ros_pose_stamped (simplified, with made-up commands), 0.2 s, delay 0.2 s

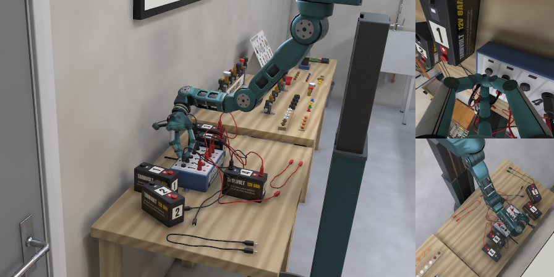R 476 71 116, -32 42 -85, -40 -87 -28, 3, tips 0 -14 152, 1 1 149, -13 7 152. Base. Camera -56 1632 888, 25 -89 -39, -95 -30 6
pose: {position: {x: 0.4762, y: 0.0708, z: 0.1156}, orientation: {x: -0.946, y: 0.174, z: 0.201, w: 0.186}}
gripper: {position: 0.0034}
thumb: {thumb_x: 0.0000, thumb_y: -0.0136, thumb_z: 0.1517}
index: {index_x: 0.0013, index_y: 0.0007, index_z: 0.1487}
middle: {middle_x: -0.0129, middle_y: 0.0075, middle_z: 0.1519}
base: {forward: 0.0000, left: 0.0000, turn_left: 0.000}

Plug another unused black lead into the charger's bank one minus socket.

pose: {position: {x: 0.4765, y: 0.0701, z: 0.1102}, orientation: {x: -0.945, y: 0.174, z: 0.201, w: 0.188}}
gripper: {position: 0.0000}
thumb: {thumb_x: 0.0000, thumb_y: -0.0055, thumb_z: 0.1477}
index: {index_x: -0.0037, index_y: -0.0022, index_z: 0.1457}
middle: {middle_x: -0.0009, middle_y: 0.0005, middle_z: 0.1459}
base: {forward: -0.0001, left: 0.0000, turn_left: 0.000}
